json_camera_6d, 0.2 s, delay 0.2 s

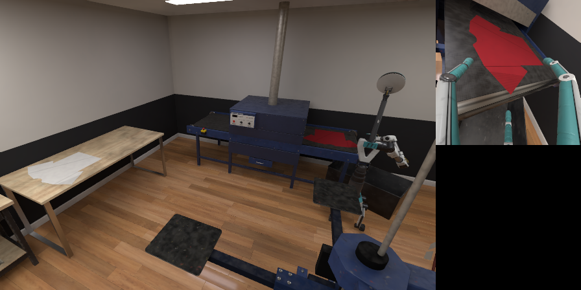R 2142 -69 2980, -36 6 93, 91 -20 37, 175, tips 0 -96 200, 83 48 200, -83 48 200. Base. Camera 2251, 0 -90 -44
{"arm": {"position": [2.142, -0.069, 2.980], "rotation": [-0.208, -0.978, -0.014, 0.908, -0.198, 0.368], "gripper": 0.175, "thumb": [0.000, -0.096, 0.200], "index": [0.083, 0.048, 0.200], "middle": [-0.083, 0.048, 0.200]}, "base": [0.000, 0.000, 0.000]}

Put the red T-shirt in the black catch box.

{"arm": {"position": [2.081, -0.097, 3.085], "rotation": [-0.386, -0.896, 0.219, 0.880, -0.288, 0.377], "gripper": 0.175, "thumb": [0.000, -0.096, 0.200], "index": [0.083, 0.048, 0.200], "middle": [-0.083, 0.048, 0.200]}, "base": [0.000, 0.000, 0.000]}
